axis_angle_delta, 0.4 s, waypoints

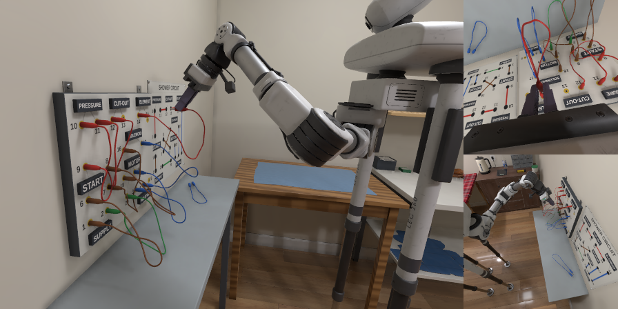R 766 31 1197, 59 -10 -81, 19 98 2, 11. Base. Camera 615 773 1247, 0 -97 -24, -100 -1 6

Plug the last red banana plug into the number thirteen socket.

position: 7.1 5.0 -2.2; rotation: -0.19 -0.40 0.90 3.7; gripper: 0.0
base: 0.0 0.0 0.0
